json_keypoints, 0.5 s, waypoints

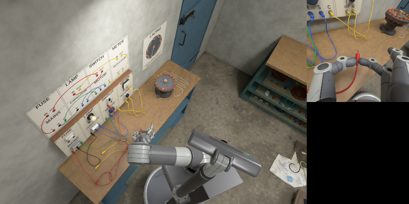R 459 186 935, 82 -20 -53, -14 -98 14, 5, tips 0 -16 158, 30 94 176, 0 12 161, -30 95 176. Base. Camera -119 443 2381, 47 -26 -85, -38 -92 7
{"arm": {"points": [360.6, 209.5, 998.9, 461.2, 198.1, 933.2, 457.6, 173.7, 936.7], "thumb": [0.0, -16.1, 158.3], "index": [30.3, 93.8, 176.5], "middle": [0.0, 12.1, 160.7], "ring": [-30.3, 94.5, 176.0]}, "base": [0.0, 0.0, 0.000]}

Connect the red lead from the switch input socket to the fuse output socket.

{"arm": {"points": [420.3, 201.4, 1100.1, 504.3, 198.9, 1013.8, 503.7, 179.1, 1016.1], "thumb": [0.0, -0.2, 148.2], "index": [30.3, 94.0, 176.4], "middle": [0.0, -13.0, 142.7], "ring": [-30.3, 93.8, 176.0]}, "base": [0.2, 0.0, -0.001]}
